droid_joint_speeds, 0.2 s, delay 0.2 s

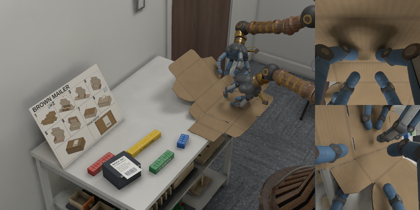R joints -13 32 10 37 46 -96 -56, 599 63 65, -41 73 -54, 67 65 37, 100, tips 0 -60 179, 60 0 179, 0 60 179, -60 -1 179. L joints 4 -26 -16 108 -27 -46 -14, 494 172 34, 63 12 -77, -67 59 -45, 48, tips 0 33 178, 35 -1 178, 0 -34 179, -34 0 179. Torso joints 549. Base. Camera -700 1735 1445, 60 -53 -60, -67 -74 -1

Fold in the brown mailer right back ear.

[-0.12, -0.32, 0.03, 0.71, 0.12, -0.21, 0.34, 0.49, 0.000, 0.000, 0.000, 0.000, 0.000, 0.000, 0.000, 0.000, 0.000, 0.000, 0.000, 0.000, 0.00, 0.00, 0.00, 0.00, 0.00, 0.00, 0.00, 0.68, 0.000, 0.000, 0.000, 0.000, 0.000, 0.000, 0.000, 0.000, 0.000, 0.000, 0.000, 0.000, 0.000, 0.000, 0.000, 0.00]
